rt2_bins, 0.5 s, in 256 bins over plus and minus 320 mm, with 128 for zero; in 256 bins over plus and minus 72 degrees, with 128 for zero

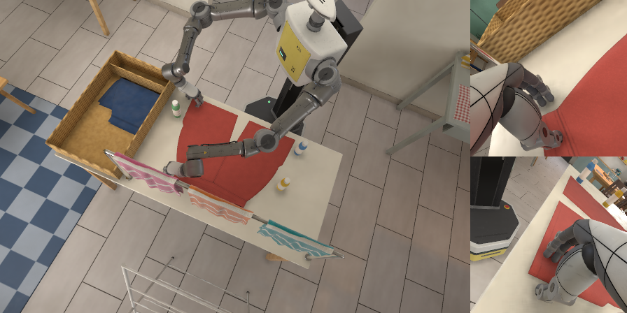R 595 -136 817, 0 1 -100, -62 79 1, 47, tips 14 21 134, 25 84 135, 6 85 135, -11 83 131. L 847 224 817, 0 1 -100, -74 68 1, 50, tips 13 -17 134, 25 -83 135, 6 -84 135, -11 -83 131. Base. Camera 897 668 2218, -24 -26 -93, -89 45 10

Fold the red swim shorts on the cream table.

0 128 128 128 128 128 128 163 128 130 128 128 126 128 128 127 128 128 127 128 128 128 128 128 128 128 146 128 128 128 128 128 128 128 129 128 128 129 128 128 128 128
